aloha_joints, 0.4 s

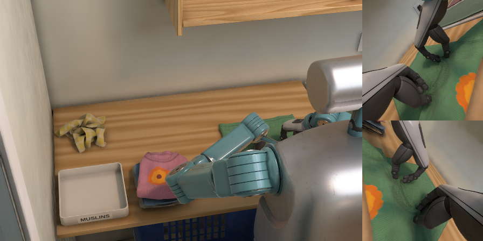R joints 40 25 -51 106 26 -74 29, 486 -71 19, 0 0 -100, 89 46 0, 14, tips 16 31 125, 21 58 126, 4 61 125. L joints 46 24 -61 105 25 -73 37, 481 43 19, 0 0 -100, -89 45 0, 14, tips 15 -31 125, 21 -60 126, 4 -61 125. Torso joints 331. Base. Camera -731 571 1234, 75 -16 -64, -20 -98 1
[0.809, 0.422, -1.059, 1.830, 0.439, -1.272, 0.654, 0.15, 0.015, -0.031, 0.125, 0.021, -0.060, 0.126, 0.004, -0.061, 0.125, 0.703, 0.439, -0.896, 1.849, 0.452, -1.284, 0.502, 0.14, 0.016, 0.031, 0.125, 0.021, 0.058, 0.126, 0.004, 0.061, 0.125, 0.331, 0.000, 0.000, 0.000]

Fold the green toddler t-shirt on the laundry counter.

[0.803, 0.429, -1.059, 1.840, 0.437, -1.273, 0.656, 0.00, 0.015, -0.040, 0.125, 0.021, -0.048, 0.125, 0.004, -0.052, 0.125, 0.697, 0.446, -0.894, 1.860, 0.451, -1.286, 0.505, 0.00, 0.015, 0.039, 0.125, 0.021, 0.048, 0.125, 0.004, 0.052, 0.126, 0.331, 0.000, 0.000, 0.000]
